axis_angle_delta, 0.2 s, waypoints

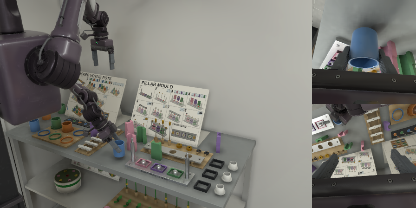R 472 85 421, 0 0 -100, 0 100 0, 110. L 409 -58 62, 35 -39 -85, 75 66 1, 56. Base. Camera -325 -970 729, 69 63 -37, 67 -75 -3

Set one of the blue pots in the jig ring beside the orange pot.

right position: 0.0 0.0 0.0; rotation: -0.69 -0.72 -0.03 0.1
left position: 0.0 0.2 4.1; rotation: -0.12 0.06 0.99 0.5; gripper: 4.6
base: 0.0 0.0 0.0
